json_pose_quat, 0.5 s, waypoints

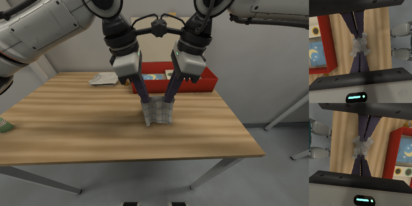R 431 -48 934, 8 21 -97, 100 1 8, 3. L 430 31 933, 10 -21 -97, -99 -5 -9, 3. Base. Head 0 43. Camera 153 0 1169, 73 0 -68, 0 -100 0
{"right": {"position": [0.431, -0.048, 0.934], "rotation": [0.047, -0.695, -0.710, -0.104], "gripper": 0.003}, "left": {"position": [0.430, 0.031, 0.933], "rotation": [0.040, 0.718, -0.686, 0.108], "gripper": 0.003}, "base": [0.000, 0.000, 0.000], "head": [-0.001, 0.749]}

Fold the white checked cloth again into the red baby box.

{"right": {"position": [0.436, -0.048, 0.973], "rotation": [0.029, -0.696, -0.707, -0.122], "gripper": 0.000}, "left": {"position": [0.434, 0.032, 0.973], "rotation": [0.027, 0.719, -0.684, 0.122], "gripper": 0.000}}
